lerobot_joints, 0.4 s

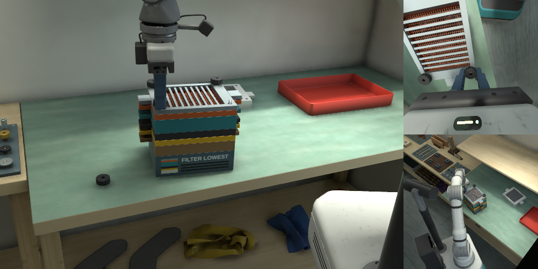R joints -68 26 93 0 60 -31, 270 509 972, 0 0 -100, -99 -16 0, 26. Torso joints 435. Camera -539 426 1302, 90 0 -45, 1 -100 3
{"j1.pos": -67.5, "j2.pos": 26.3, "j3.pos": 93.5, "j4.pos": 0.0, "j5.pos": 60.2, "j6.pos": -31.5, "grip.pos": 24, "t1.pos": 434.6}

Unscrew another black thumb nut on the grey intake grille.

{"j1.pos": -67.5, "j2.pos": 26.3, "j3.pos": 93.4, "j4.pos": 0.1, "j5.pos": 60.3, "j6.pos": -82.0, "grip.pos": 17, "t1.pos": 434.7}
